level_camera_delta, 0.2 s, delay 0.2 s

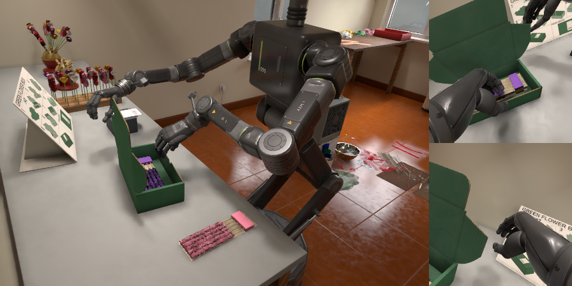R -390 497 1013, -18 78 -60, -67 -54 -50, 21, tips 15 29 124, 21 65 125, 4 65 125, -13 66 121, -27 68 109. L -138 566 930, -24 94 26, 88 10 47, 28, tips 15 -25 125, 21 -68 126, 4 -68 126, -12 -69 122, -28 -71 109. Base. Camera 1439, 3 50 87, 100 -6 0

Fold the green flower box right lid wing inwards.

R500499500500500500501t500500500i500500500m500499499l500500500 L501535503500500500497t500498500i500502500m500501500r500502500l500502500 B500500500
